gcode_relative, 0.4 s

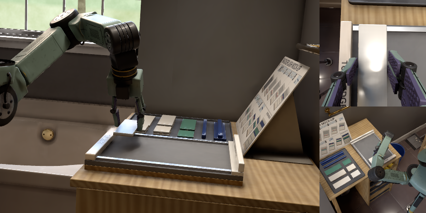R 586 -27 91, 18 38 -91, 94 -35 4, 51. Base. Camera 378 -1171 360, 24 95 -19, 97 -23 7

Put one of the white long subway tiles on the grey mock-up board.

G91 G1 X-0.6 Y-1.0 Z-9.9 A0.0 B0.0 C0.0 S43.1
